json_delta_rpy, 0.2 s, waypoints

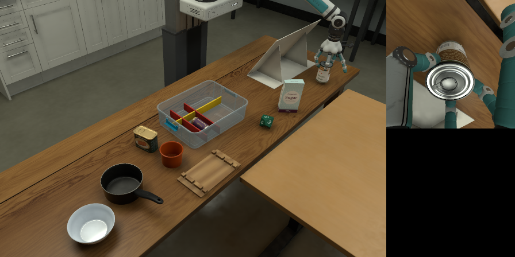R 737 241 105, 0 1 -100, -21 -98 -1, 57, tips 0 -36 146, 97 -32 141, 21 30 147, -22 30 146, -94 -31 142. Base. Camera 1351 -1436 1011, -53 56 -64, 72 70 1

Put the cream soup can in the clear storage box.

{"arm": {"position": {"x": 3.9, "y": 1.0, "z": 44.6}, "rotation": {"roll": -0.1, "pitch": 0.1, "yaw": 1.0}, "grip": 0.27, "thumb": {"thumb_x": 0.0, "thumb_y": 23.2, "thumb_z": -10.7}, "index": {"index_x": -3.9, "index_y": 1.9, "index_z": 2.4}, "middle": {"middle_x": -13.0, "middle_y": -18.2, "middle_z": -9.3}, "ring": {"ring_x": 11.4, "ring_y": -16.3, "ring_z": -8.2}, "little": {"little_x": 4.3, "little_y": 1.4, "little_z": 2.3}}, "base": {"forward": 0.0, "left": 0.2, "turn_left": 0.0}}
